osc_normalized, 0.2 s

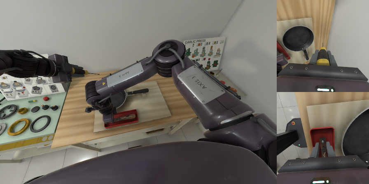R 369 108 65, 0 0 -100, 100 2 0, 24. L 551 213 307, 58 -41 -71, 77 0 63, 29. Base. Camera 128 -11 632, 59 -12 -80, -19 -98 0

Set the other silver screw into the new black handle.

[-0.003, 0.001, -0.087, 0.000, 0.000, 0.000, 0.57, -0.002, 0.002, 0.001, 0.000, 0.000, 0.000, 1.00, 0.000, 0.000, 0.000]
